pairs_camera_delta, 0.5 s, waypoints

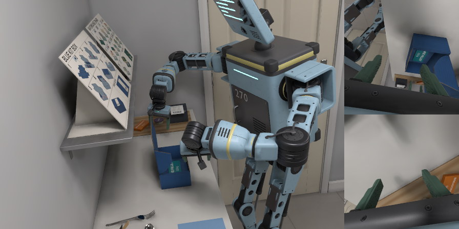R -67 60 1726, 0 83 55, -97 -14 20, 81. L 97 170 1263, 11 50 86, -99 8 8, 80. Base. Camera 1759, -11 -90 -43

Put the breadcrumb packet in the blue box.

R: position x=-110 y=-38 z=+162 rotation rx=-7.1 ry=+12.1 rz=+0.8 | L: position x=+0 y=+0 z=+0
